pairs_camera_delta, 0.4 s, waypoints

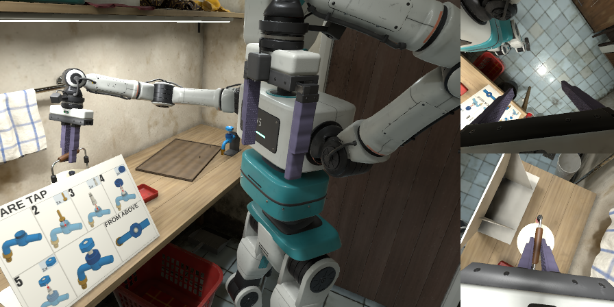R -529 16 1040, -14 98 15, -96 -17 21, 17. L 64 -2 526, -6 91 41, 43 39 -81, 128. Base. Camera 707, 5 -91 -41

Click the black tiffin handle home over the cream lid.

R: position x=+1 y=-7 z=-2 rotation rx=+0.4 ry=+0.2 rz=-0.7 grip=-16 | L: position x=-2 y=+0 z=+0 rotation rx=+0.0 ry=+0.1 rz=-0.1 | base forward=+0 left=+0 turn_left=+0.0
